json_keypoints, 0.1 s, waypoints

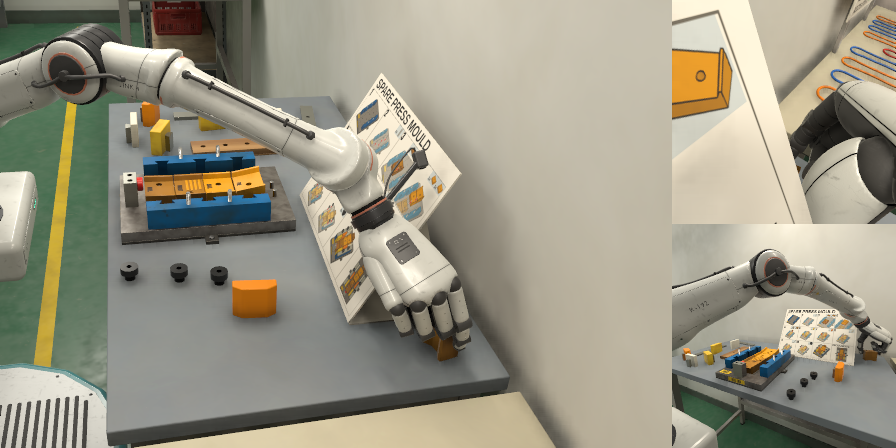R 826 -475 48, 37 6 -93, 23 -97 3, 38, tips 21 25 177, 21 108 178, 8 61 105, -14 57 94, -30 56 84. Base. Camera 409 -1281 750, 24 82 -52, 97 -25 6
{"arm": {"points": [781.8, -482.0, 159.6, 819.2, -446.7, 47.3, 832.4, -503.6, 49.0], "thumb": [21.4, 25.2, 176.5], "index": [21.4, 108.4, 178.1], "middle": [8.4, 61.4, 105.1], "ring": [-14.3, 57.2, 93.6], "little": [-30.0, 55.6, 84.2]}, "base": [0.0, 0.0, 0.000]}

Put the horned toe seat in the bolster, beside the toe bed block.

{"arm": {"points": [781.5, -481.9, 159.5, 820.1, -450.9, 47.4, 831.4, -499.6, 49.0], "thumb": [21.5, 31.0, 176.5], "index": [21.5, 102.0, 178.1], "middle": [8.3, 61.4, 105.2], "ring": [-14.4, 57.1, 91.9], "little": [-30.1, 55.7, 83.5]}}
